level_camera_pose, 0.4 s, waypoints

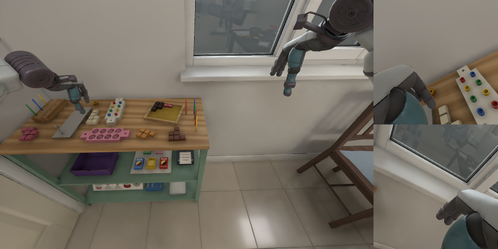R 335 239 465, 0 100 0, 17 0 99, 119, tips 21 -14 152, 30 130 154, 6 130 155. L -490 407 547, -2 100 1, 22 1 -98, 39, tips 21 -17 153, 21 -99 155, 9 -54 93. Base. Camera 519, 0 70 71, 100 0 0
R584560366500600500517500599119t500500500i500500500m500500500 L378602387498600501522501402039t500500500i500500500m500500500 B500500500

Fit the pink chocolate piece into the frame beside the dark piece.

L356602379498600499570501429039i500501500m500500499
